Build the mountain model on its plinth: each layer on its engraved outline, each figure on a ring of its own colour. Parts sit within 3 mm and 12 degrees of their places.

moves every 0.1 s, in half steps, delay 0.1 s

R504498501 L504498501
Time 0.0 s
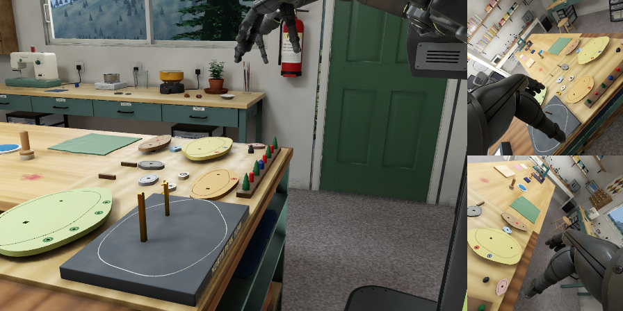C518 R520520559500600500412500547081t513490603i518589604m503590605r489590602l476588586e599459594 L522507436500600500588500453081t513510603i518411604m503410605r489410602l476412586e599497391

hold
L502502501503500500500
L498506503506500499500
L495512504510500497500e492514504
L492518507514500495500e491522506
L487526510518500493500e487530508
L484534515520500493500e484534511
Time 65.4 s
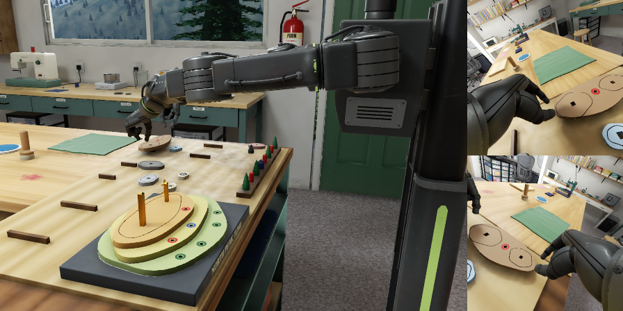C518 R449577582491594467401496515005t513526604i513552605m505536562r491534556l482533550e549520585 L436577534505594534597504475006t513474604i513448605m506463562r492466556l482467550e492523447

R502498494
L504498495
hold
hold
hold
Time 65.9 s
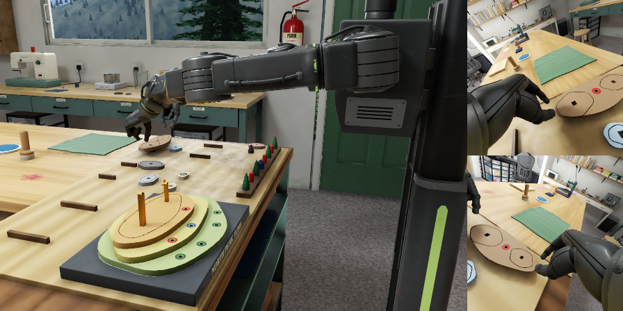C518 R449577581491594467401496515005t513526604i513552605m505536562r491534556l482533550e549520585 L436577534505594534597504475006t513474604i513448605m506463562r492466556l482467550e492523446

R504514498 L501514496
R503528500 L500530497503498500500
R503538500 L500538497e508518513
R501536498 L501536498
R503530500 L502530497500500500500
R502524497 L502524497
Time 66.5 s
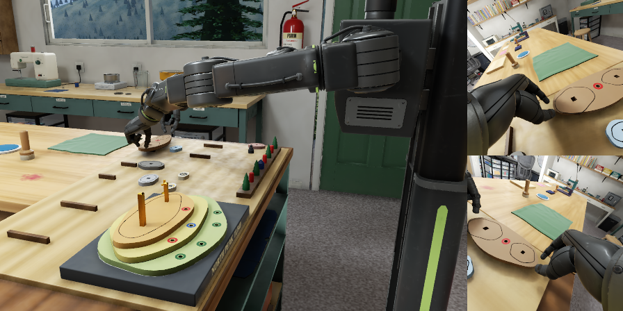C518 R449583581491594467401496515005t513526604i513552605m505536562r491534556l482533550e548523583 L436583534505594535597504475006t513474604i513448605m506463562r492466556l482467550e493526448

L502514497
R500504493 L503506500
R502500491 L506500502
R501498488 L506498505
R501498488 L505498506
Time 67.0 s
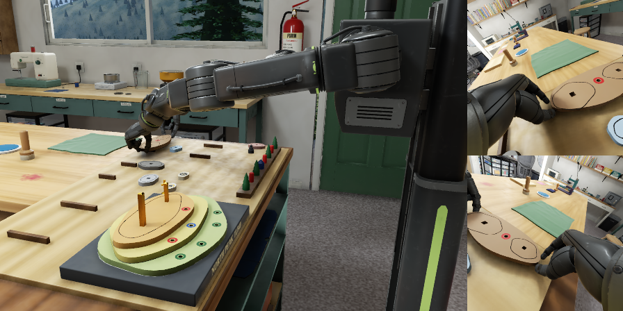C518 R449586581491594467401496515005t513526604i513552605m505536562r491534556l482533550e548526582 L436586534505594534597504475006t513474604i513448605m506463562r492466556l482467550e494528449

R500498487 L505498506
R498498486 L506498509
R498498483 L507498510
Rt501501500 Li500501500
R500498487i500499500 Lt501499500
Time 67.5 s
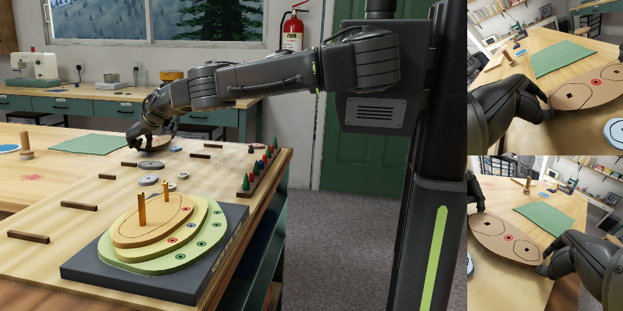C518 R449586580491594467401496515007t510525605i513553606m505537562r491534556l482533550e547525582 L436586536505594534597504476007t512474604i513446606m506463562r492466556l482467550e494528451

Rt504503500
R500498490500498500500t505504500 Lt502499500i501504499
Rt506505499
Rt507506499i501496499 Li501505499
Lt503499500
R503496490t508507499 L508496503i501505499
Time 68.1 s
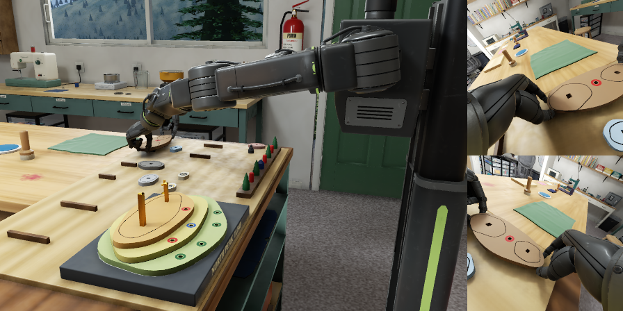C518 R449586579491594467401496515009t509524605i512554606m505537563r491534556l482533550e547525582 L436586536504594534597504476007t511474604i512446606m506463562r492466556l482467550e495528451

R504490485500502500500t509507499i501495499 L509488502i501506499
R507484480t509508499 L509482494502506501500t503498500
R510478470500506500500e506468509 L510480487502508501500i501506499
R515476464497508500500t510509498i501495498e506462512 L509480482501510498500
R515476459499508502500t510510498 L511478478501510498500t504497500
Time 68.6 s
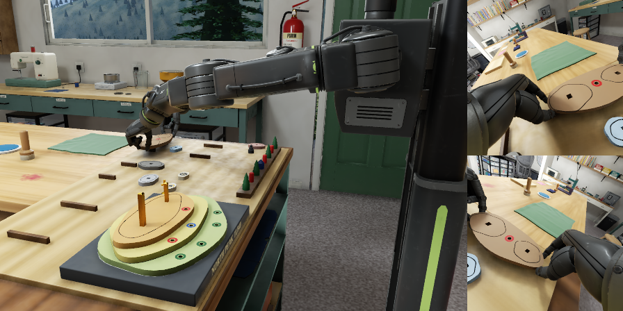C518 R450584577490594468402496517009t510523605i513554606m505537563r491534556l482533550e549522584 L436584534505594534596505474007t512475605i513446606m506464562r492466556l482467550e493527449

R517478458499510502500t511511497i501494498 L512476477501512498500i501507498
R518476456500510500500 L512476477501512498500t504497499
R520476453498510499500t508509498i501496499 L511476476501514498500
R520474453498510499500t504505499i500498499m500500499r500500499l501500499 L512476474503514500500
R520476453497510500500t503504500i500499500e504464501 L512474474503514500500t504496499i501507498
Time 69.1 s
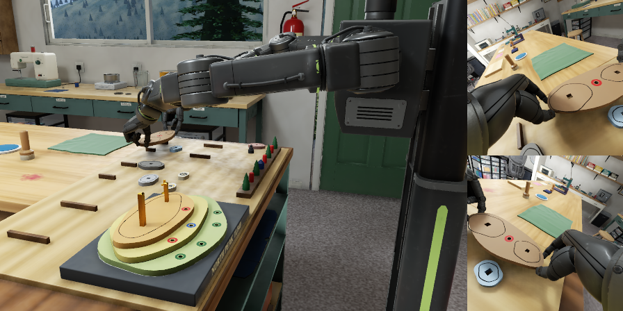C518 R454579570488594468403496524009t510524605i513554605m505537563r491534556l482533550e551512586 L437579528508594533594504467007t512475605i513447606m506464562r492466556l482467550e490524440

R520474453499510502500e508474503 L512474474502512501500
R520474453500512500500m500500499r500500499l500500499e508482503 L512474474500512500500t504495499
R521474451500512500500e506482502 L510476473501514498500
R523472450498512499500 L510474470501514498500
R523470445498512499500 L511472468501516498500t504494499
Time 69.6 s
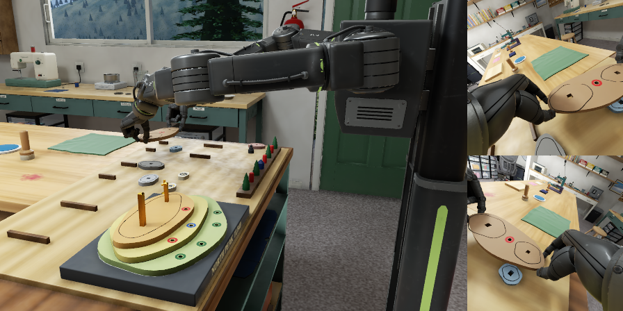C518 R458575562486594470406496533011t507523605i512555606m505537561r491533554l482533549e553505588 L438575522511594533591504459007t513475605i513448605m506464562r492466556l482467550e489522431

R527466437500516500500 L513466462500518500500e498480456
R532460427499518502500 L515460454500520500500e498478449
R539452414499522502500 L516452445501524498500e501478438
R546444402499526502500 L518446436501528498500e504480431
R545442399499526502500 L519444434501530498500t503494499
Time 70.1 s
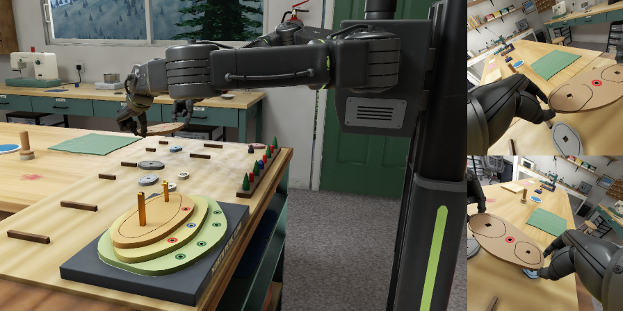C518 R465567549482594471411496545011t507523605i512555606m505537561r491533554l482533549e555502588 L440567511515594531585504447007t513475605i513448605m506464562r492466556l482467550e488517420

R542446404500524500500 L518446439501528498500
R534454418500520500500e464470468 L517454450501524498500t503493498
R526466435500516500500 L515464464501518498500t504493498
R518476456499510502500 L512476477501512498500
R509488474 L512488491500508500500
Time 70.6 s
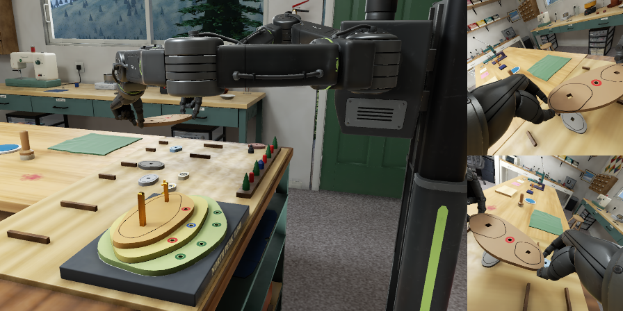C518 R473558532477594475419496559011t507522605i512556606m505537561r491533554l482533549e551497584 L442557499520594528575504434006t512474604i513447605m506464562r492466556l482467550e490514408

L510494500
hold
R499496494500500500500
hold
hold
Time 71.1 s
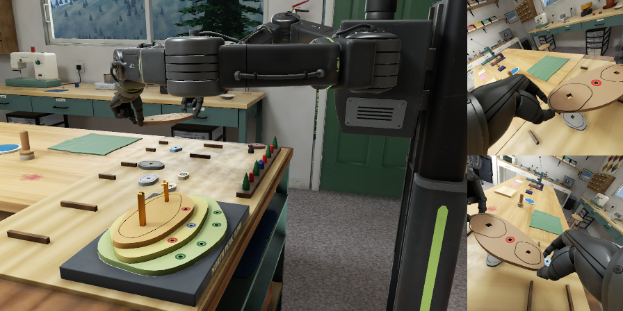C518 R473557530477594475420496560011t507522605i512556606m505537561r491533554l482533549e550496583 L442556498520594528573504432006t512474604i513447605m506464562r492466556l482467550e490514406

B500500501
Li501507498 B498503508
B495508520
Li501508498 B492514534
R500496487 B488519547
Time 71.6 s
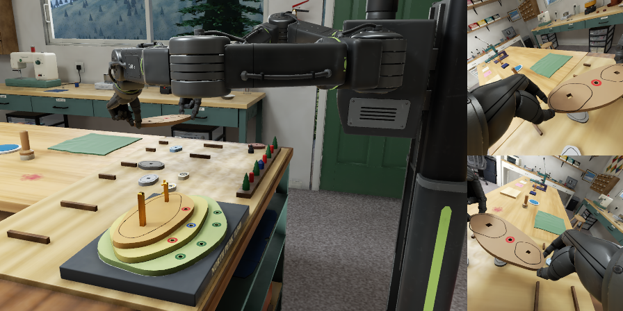C518 R472557523478594474418497557011t507522605i512556606m505537561r491533554l482533549e547496580 L442557490519594528576504435006t512474604i513447605m506464562r492466556l482467550e492514401

B485522558
B484525566
B483527571
B481527572
B482527570
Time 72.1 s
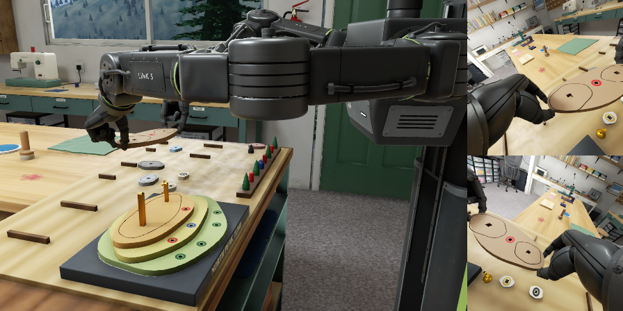C518 R468557476485594470407496536011t507522605i512556606m505537561r491533554l482533549e528496552 L446557436512594532589504455006t512474604i513447605m506464562r492466556l482467550e515514365

B484525565
B485522558
B488518548
B492514535
Lt504493499i501509498 B495509521
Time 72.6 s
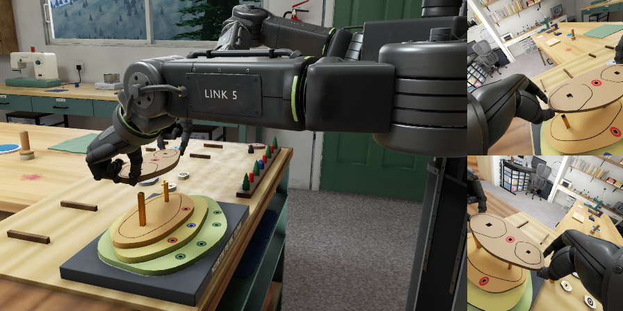C518 R475556433492594467401496514011t507522605i512556606m505537561r491533554l482533549e516496519 L462556390504594534597505476006t512474604i513447605m506464562r492466556l482467550e547514334

hold
Li502509498
hold
hold
hold
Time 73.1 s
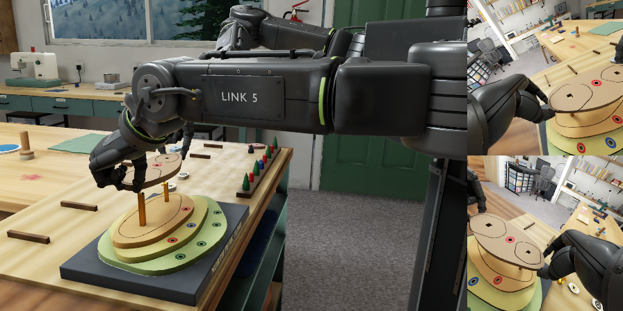C518 R475557429493594467401496512011t507522605i512556606m505537561r491533554l482533549e515496513 L464557386504594534598504478006t512474605i513448606m506464562r492466556l482467550e552514330

R499502492501502498500 L502508504504502498500t505493498
R496510489502502497500 L496518502505502496500
R494518491 L495526504
R496520492 L499526504t504493497
R499522494 L502524507i502508497
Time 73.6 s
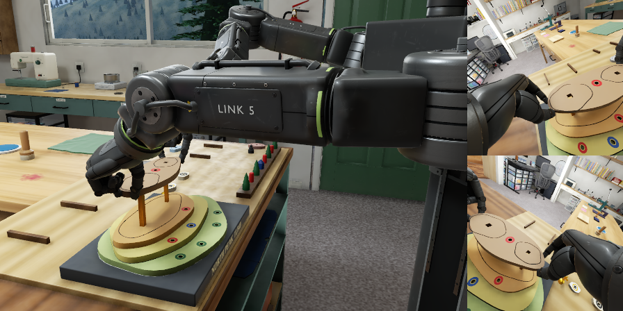C518 R475559428494595468401498513011t507522605i512556606m505537561r491533554l482533549e514496511 L463560385505593536597503478006t513474605i513448606m506464562r492466556l482467550e551516331

R501522496 L506522509
R501526496 L506526509
R501530496 L504530508
R501532496 L504534508t501498500i500503499r500500499
R501534496 L504536508t500499500i500502500
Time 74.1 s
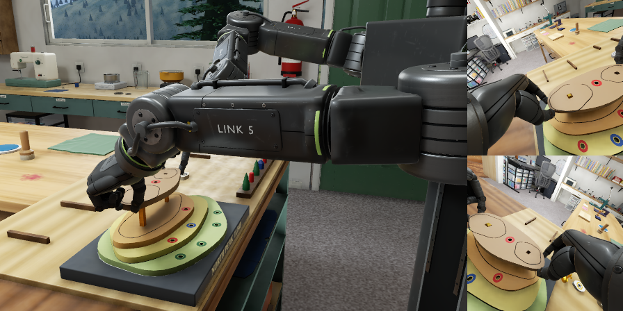C518 R474565428494595469401498513011t506522605i512556606m505537561r491533554l482533549e513500511 L463565385505593536598503478006t513474604i513448605m506463562r492466556l482467550e551519331

R501538496e492520487 L504540508i500501500m500500499l501500499
R501542496e492522484 L504542508t501499500r500500499
R501536496e494516488 L504538508
R501528496 L504528508
R502516497 L504516508
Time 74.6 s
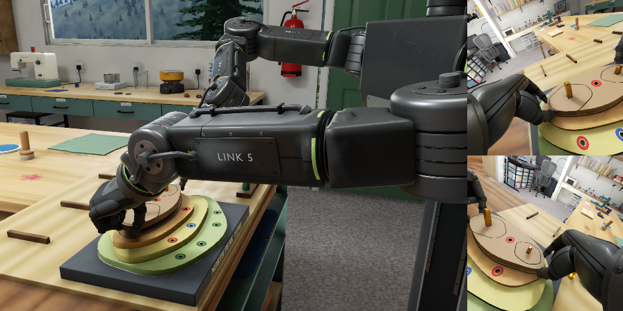C518 R474573428494595468401498513011t507522605i512556606m505537561r491533554l482533549e512504509 L463574385505593536598503478008t511475604i513446606m506463561r492466554l482467549e551523332

hold
L504502508
hold
hold
R500500500t503503500i500498500 L502500504t501500500i500501500
R502498504t500499500i500499500 L503500500t500499500i500501500
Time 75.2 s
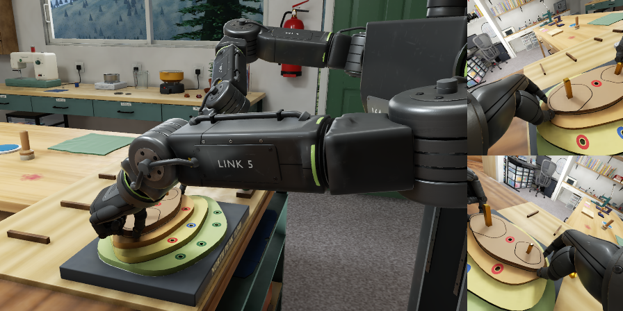C518 R475574428494595468401498513011t507523605i512556606m505537561r491533554l482533549e511505509 L463575385505593536598503478008t511475604i513446606m506463561r492466554l482467549e551524333

R502498507i500501500 L502498497t500501500i500499500
R503496510t500498500i500502500 L500498493t500502500i500498500
R504494511t500498500i500503500 L499494492t499503500i500497500
R504492511t501495500i500504500 L500492493t499504500i500496500
Rt503498500i500502500m500500501r500500501l500500501 L501492496t500503500
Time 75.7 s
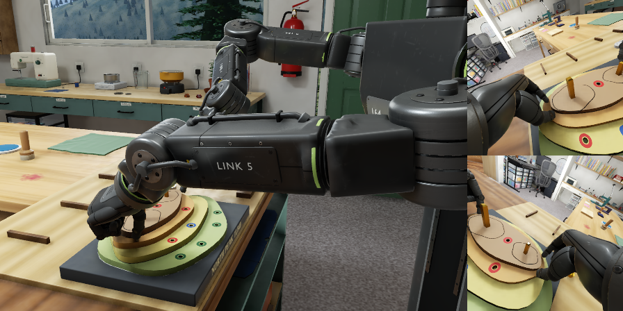C518 R475574430494595468401498513014t507520605i512558606m505537561r491533554l482533549e512505510 L463575384506593536597503478011t512477604i513444606m506463561r492466554l482467549e551524333

Rt505500499i500500499 Lm500500501r500500501l500500501
R502496501 Lt501501500
hold
Rt502501500
hold
hold
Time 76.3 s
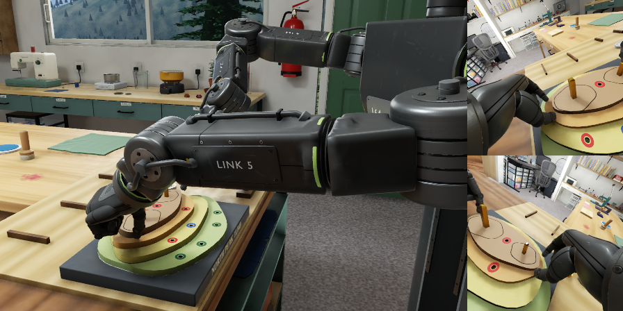C518 R475573430494595468401498513015t512520604i513558605m505537562r491533555l482533550e512505511 L463574383505593536597503478014t512479604i513442606m506463562r492466555l482467550e551524332

hold
R500500503 L503498502
hold
hold
L502498501
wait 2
R502482501
R503466502
R503456502
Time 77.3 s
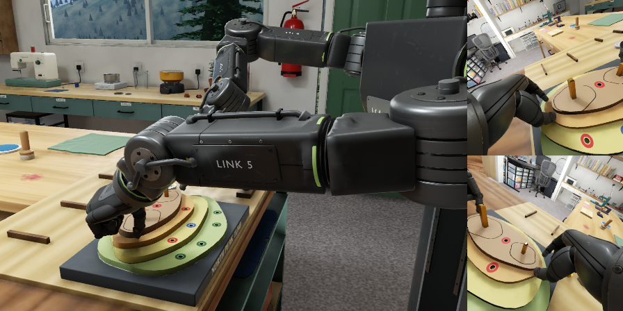C518 R475573431494595468401498513015t513521604i513558605m505537562r491533555l482533550e512504511 L463574384505593536597503478014t512479604i513442606m506463562r492466555l482467550e551524332

R504462501
R503474500
hold
hold
hold
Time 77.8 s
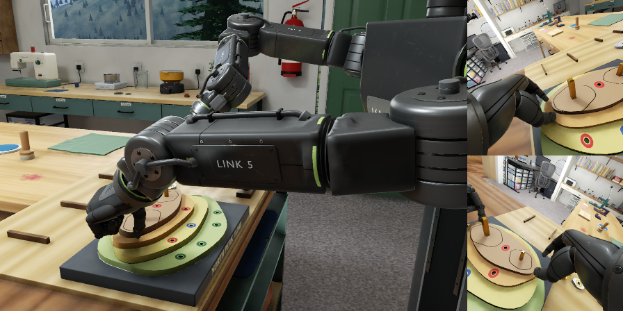C518 R475566431493595468401498513015t513521604i513558605m505537562r491533555l482533550e513501513 L463574384505593536597503478014t512479604i513442606m506463562r492466555l482467550e551524332

hold
Rt500497501i500504501m500500504
Rt500487502i501514502m499504519
Rt500477501i504523501m498523537
Rt500473498i506523499m498545538
Rt500480497i505518497m499545524
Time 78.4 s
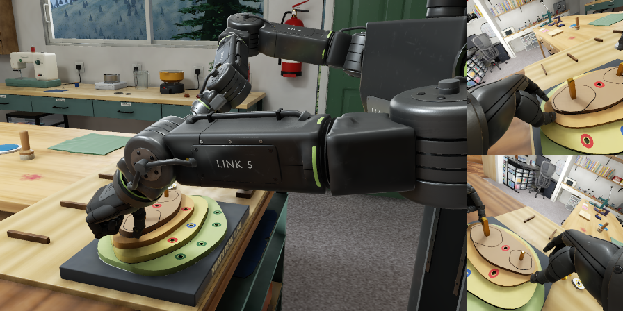C518 R475566431494595468401498513044t513505606i515576607m504546590r491533555l482533550e513501513 L463574384505593536597503478014t512479604i513442606m506463562r492466555l482467550e551524332

Ri504510497m502534507
Ri502505499m502516500
hold
R500498503t500502501i501494501m501496500
R495498516502492501500t500504501i500491501m500495500 L503488500
